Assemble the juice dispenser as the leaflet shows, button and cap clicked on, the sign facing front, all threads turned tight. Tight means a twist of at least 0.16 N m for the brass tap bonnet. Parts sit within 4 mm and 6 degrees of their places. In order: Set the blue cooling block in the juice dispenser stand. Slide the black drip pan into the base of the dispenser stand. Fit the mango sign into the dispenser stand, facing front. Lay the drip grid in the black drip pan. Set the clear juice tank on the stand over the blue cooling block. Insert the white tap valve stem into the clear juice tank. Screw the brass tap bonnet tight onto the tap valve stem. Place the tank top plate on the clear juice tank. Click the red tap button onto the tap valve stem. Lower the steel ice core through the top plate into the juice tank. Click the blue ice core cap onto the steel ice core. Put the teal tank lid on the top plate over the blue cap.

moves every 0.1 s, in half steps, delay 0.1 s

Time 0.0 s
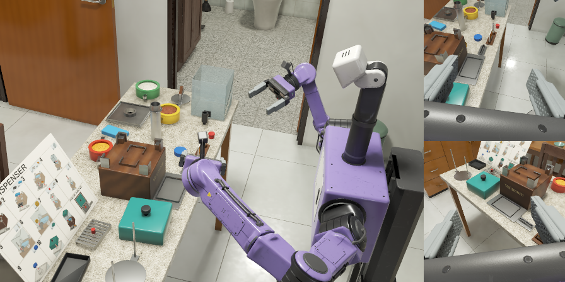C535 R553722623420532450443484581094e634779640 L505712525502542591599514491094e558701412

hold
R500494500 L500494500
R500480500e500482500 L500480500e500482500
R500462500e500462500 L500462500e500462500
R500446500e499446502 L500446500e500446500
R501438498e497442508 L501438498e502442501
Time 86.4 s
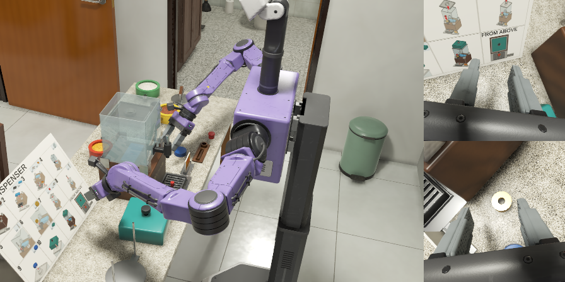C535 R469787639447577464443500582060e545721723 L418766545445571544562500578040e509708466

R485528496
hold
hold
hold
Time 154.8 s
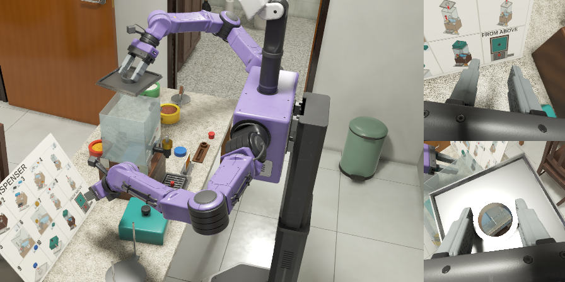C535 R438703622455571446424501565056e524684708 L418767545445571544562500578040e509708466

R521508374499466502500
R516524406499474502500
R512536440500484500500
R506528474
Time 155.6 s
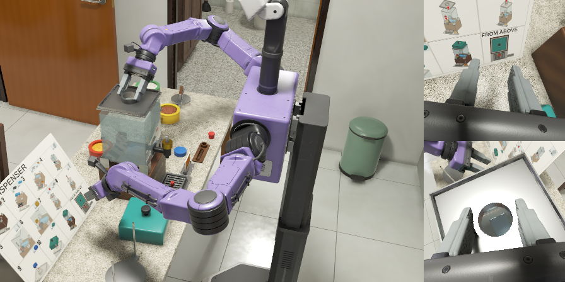C535 R441709600467571438412500547056e512685697 L418767545445571544562500578040e509708466

hold
hold
R502500501
R502506501
R502510501
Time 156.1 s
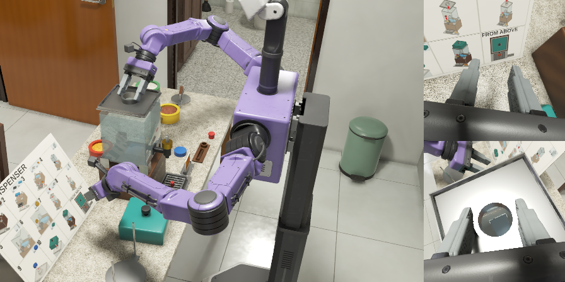C535 R441709600467571438412500547056e512685698 L418767545445571544562500578040e509708466

R500512500
R500510500
R503510500
R503510500
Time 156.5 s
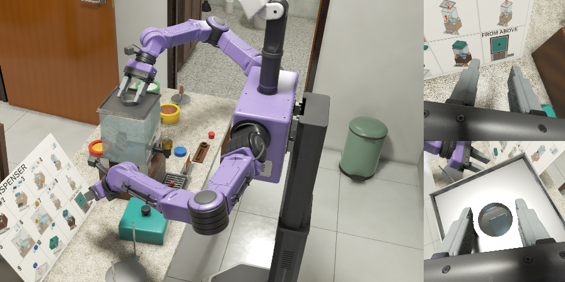C535 R441711599467571438412500547056e512686698 L418767545445571544562500578040e509708466

R502512501
R502512501
R502510501
R503506500500498500500
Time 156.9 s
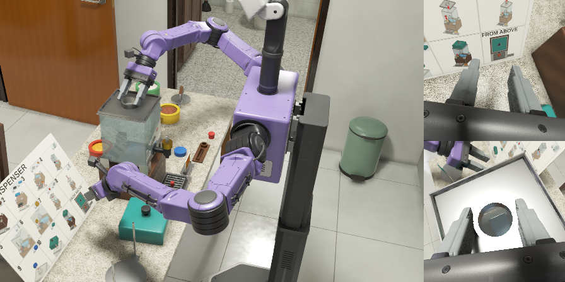C535 R441713599466571438412500547056e512687698 L418767545445571544562500578040e509708466

R502498501500500500500
hold
hold
hold
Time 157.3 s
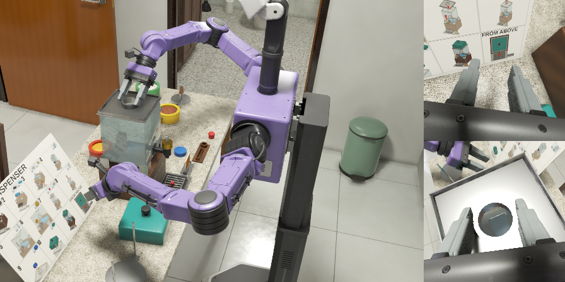C535 R441713600466570438412500547056e512687698 L418767545445571544562500578040e509708466

hold
hold
R501500498500500500518
hold
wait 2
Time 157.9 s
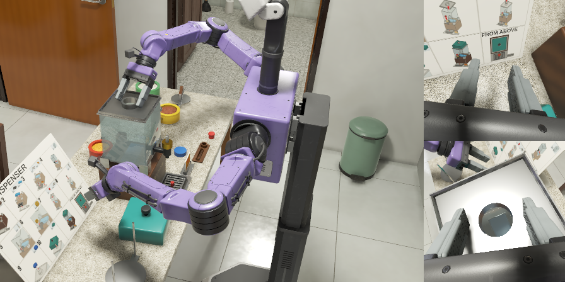C535 R441713599466570438412500547074e512687698 L418766545445571544562500578040e509708466

R502498504
R509484517
R520466536
R537460566
R554466589
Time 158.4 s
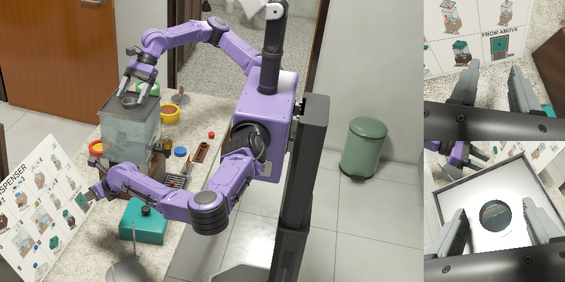C535 R443710603466570438412500547074e516686702 L418767545445571544562499578040e509708466

R566490606501500498500
R571514610502502497480
R572540609
R570556604504502498500
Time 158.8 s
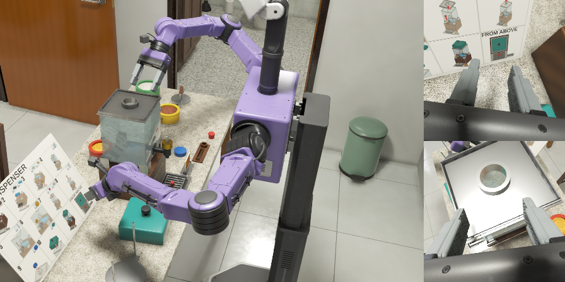C535 R453708619466571438412500548074e527689712 L418766545445571544562500578040e509708466

R570570599504502498500
R569580593504502498500
R567586589502504497500
R567588589502504497500
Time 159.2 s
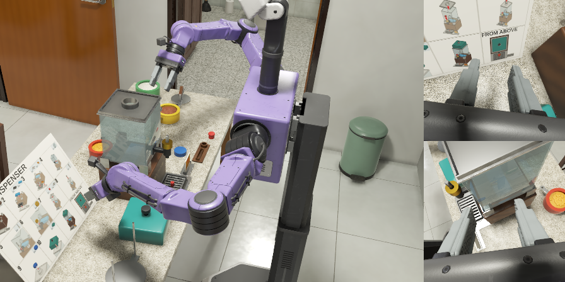C535 R465719636465572440413499549054e546697723 L418767545445571544562499578040e509708466

R565588588502504497500
R567588586
R568590585502502497500
R568590585502504497500
